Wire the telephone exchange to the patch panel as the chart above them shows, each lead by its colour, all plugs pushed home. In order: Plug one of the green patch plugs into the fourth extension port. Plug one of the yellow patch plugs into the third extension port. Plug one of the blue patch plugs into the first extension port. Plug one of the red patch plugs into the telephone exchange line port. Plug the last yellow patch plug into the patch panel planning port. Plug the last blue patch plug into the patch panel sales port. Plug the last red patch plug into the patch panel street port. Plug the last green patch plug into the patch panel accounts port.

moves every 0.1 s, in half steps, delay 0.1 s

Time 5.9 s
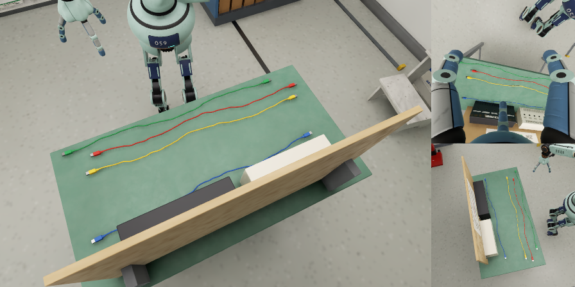C565 R403668423500600500599500515142t500418647i571541647m429541647e441584499

hold
B505501502
B518503506
B533506512
B545509516
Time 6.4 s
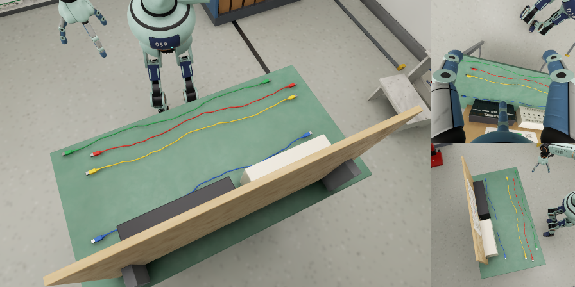C565 R406667419500600499599500516142t500418647i571541647m429541647e442584496

B550511518
B546510517
B536507514
B520504508
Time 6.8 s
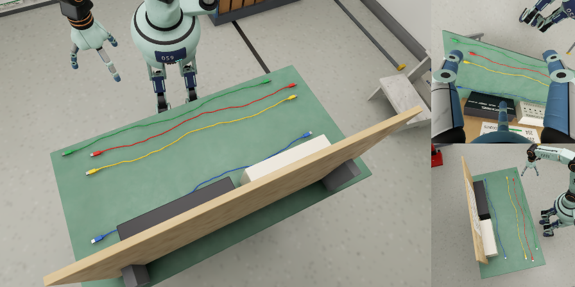C565 R420668395500600500598500521142t500418647i571541647m429541647e451584476

hold
hold
hold
hold
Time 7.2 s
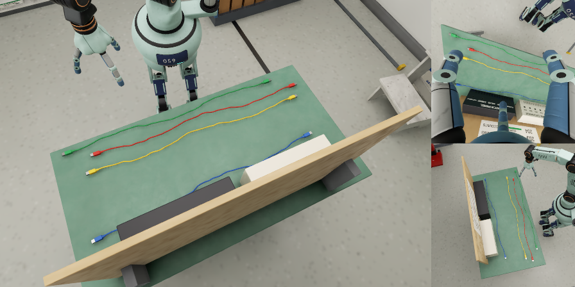C565 R421668394500600500598500522142t500418647i571541647m429541647e453584471

hold
hold
hold
R520500503501504497500t500504500i496498500m504498500
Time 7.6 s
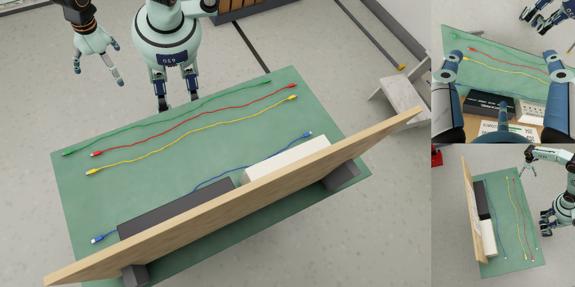C565 R421668393500600500598500522142t500418647i571541647m429541647e453584472

R544502507502510495500t500512500i490494500m510494500
R562502511503516492500i490494500m510494500
R577504514502518490500t500509499i491495499m509495499
R588508518503518489500t500506500i491495500m509495500
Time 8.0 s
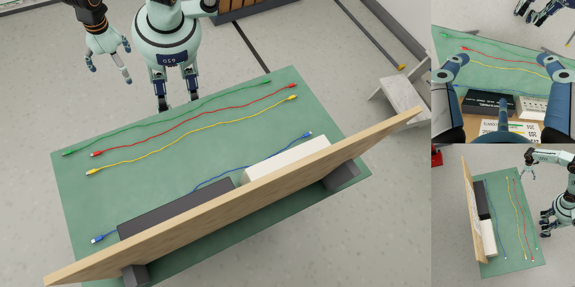C565 R432668395504600501599496513124t500430647i561535647m440535647e454583474

R596512520505520488500t500506500i490495500m510495500
R599514521504520491500t500506500i490494500m510494500
R600518525505520493500t500507500i490494500m510494500
R600522527506518495500t500507500i490494500m510494500
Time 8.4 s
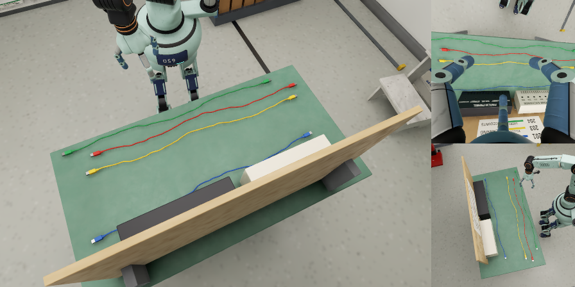C565 R453671399511599502599489498101t500438647i549528647m451528647e457582479

R598528528506516495500t500508500i490494500m510494500
R596532529504514498500t500508500i490494500m510494500
R594532530503512501500t500509500i490494500m510494500
R596536534501512502500t500509500i489494500m511494500
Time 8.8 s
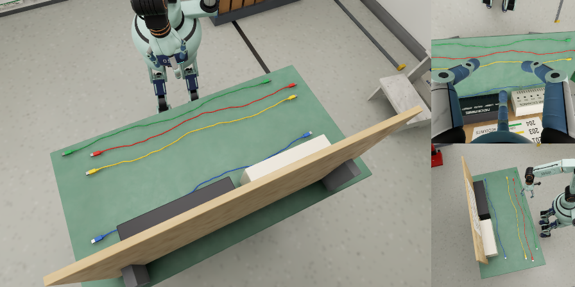C565 R475678404512599504598489486076t500447647i537521647m463521647e458582481

R592540534499510503500t500511500i489494500m511494500
R587542534495508503500t500512500i489494500m511494500
R588546536492508502500t500512500i489494500m511494500
R587548538489506501500t500512500i495497500m505497500
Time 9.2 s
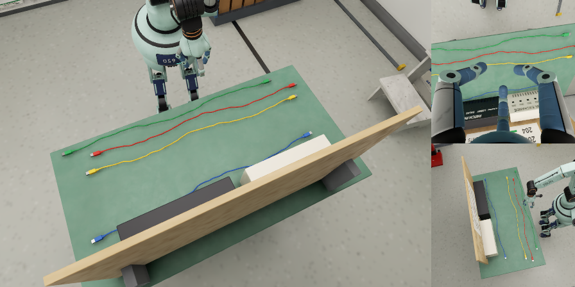C565 R495687411509600502597492479047t500461647i524514647m476514647e459582481

R587550538488504499500t500512500i495497500m505497500
R584554540485504497500t500512500
R579556540483504493500t500504498i492495497m508495497
R577558541483502489500t500504500i499499500m501499500
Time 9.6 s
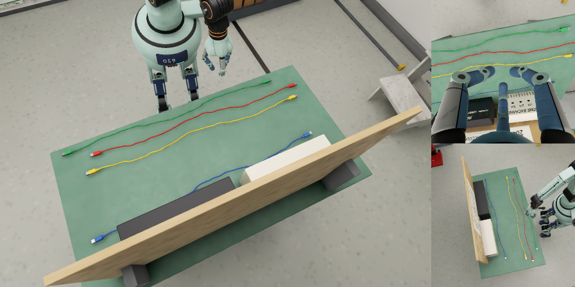C565 R514698419508599491597490476028t500476647i518511647m482511647e463583478

R577560541486502485500t500505498i494497497m506496497
R575564540486502478500t500511496i489494494m511494494
R570566540491500473500t500501501i502501501m498502501
R564564541499500467500
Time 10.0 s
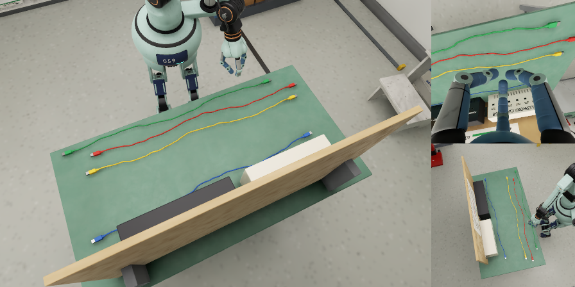C565 R531712427519596480594476476009t500484644i509506643m491505643e471585473

R556560534505502466500
R542548525511504469500i504502501m496502501
R532538522513504473500
R526532520515502477500
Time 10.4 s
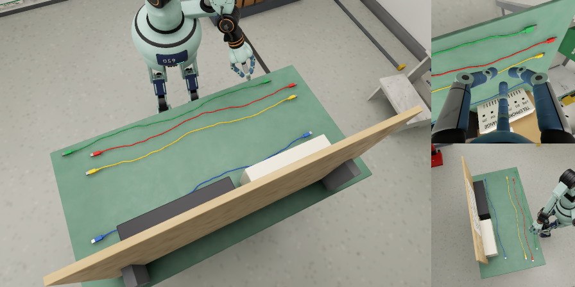C565 R543723434540590482586457472024t500480647i517510647m483510647e482589467

R524532517519502477500
R524534512523504475500
R522532511527504475500
R519528511528504476500
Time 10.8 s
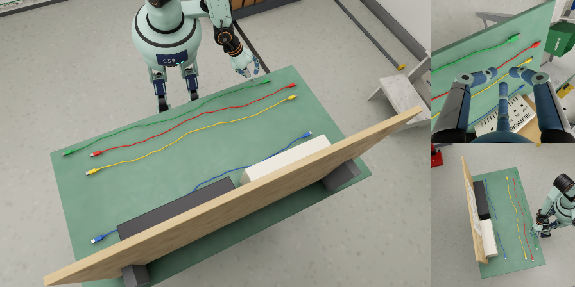C565 R549730437555583494576447463025t500480647i518510646m482511646e488595459

R516526510529504478500
R515524508530502480500
R512522505531502482500
R511520503531502482500
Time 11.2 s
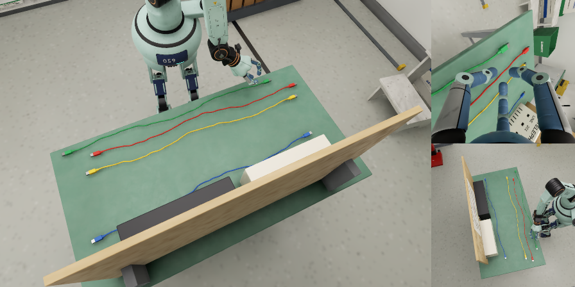C565 R553735440568573510566445449025t500480647i518510646m482511646e493604448

R511518503531500482500
R509516504529498483500
R506514504527498486500
R506514504523498488500
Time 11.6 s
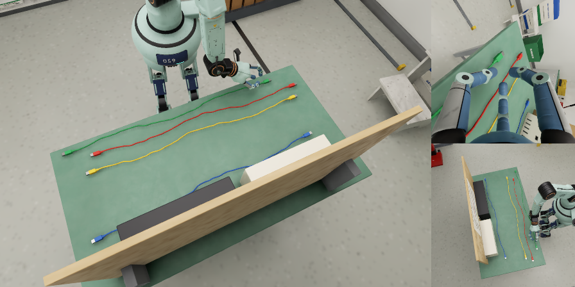C565 R556739441577559525559450437025t500480647i518510646m482511646e495614437

R506514504520498490500
R506514504518498491500
R508516503512496494500
R508516503507496496500
